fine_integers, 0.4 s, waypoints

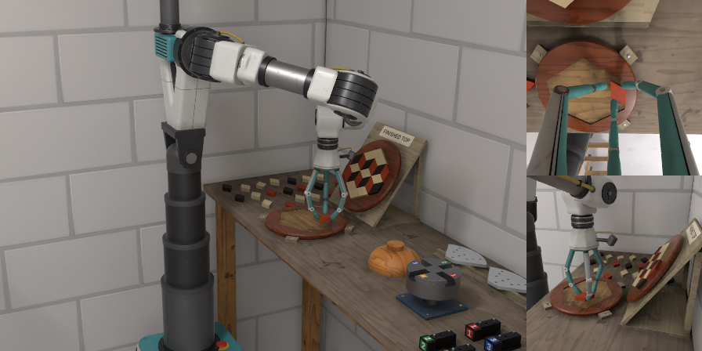R 365 -204 853, 0 0 -100, -49 -87 0, 33, tips 0 -22 199, 20 11 200, -20 11 200. Base. Camera -618 -1912 1596, 40 87 -30, 91 -42 0
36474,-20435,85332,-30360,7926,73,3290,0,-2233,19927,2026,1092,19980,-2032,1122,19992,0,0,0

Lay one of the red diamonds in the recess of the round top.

36480,-20503,85120,-30369,7939,70,1796,0,-2294,19939,1429,995,19881,-1531,1023,19792,-8,4,2
